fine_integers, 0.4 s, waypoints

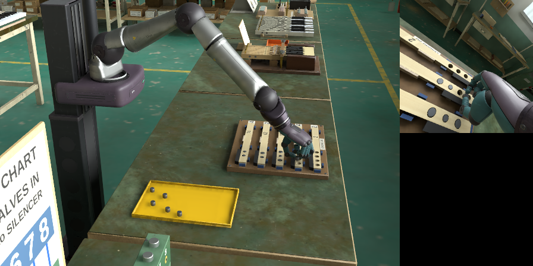R 746 -159 856, 0 0 -100, 100 -5 0, 3, tips 18 34 106, 18 58 108, 6 45 66, -10 42 58, -22 41 53. Base. Camera 697 -1621 1621, -17 89 -42, 98 18 0
74556,-15878,85595,22757,21609,-8,261,1792,3367,10611,1829,5806,10798,644,4450,6575,-1020,4179,5838,-2178,4078,5264,0,0,0

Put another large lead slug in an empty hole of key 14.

75000,-14753,85634,22761,21617,9,0,1820,3632,10492,1889,5414,10606,643,4465,6586,-1031,4193,5827,-2146,4080,5250,-4,-3,0
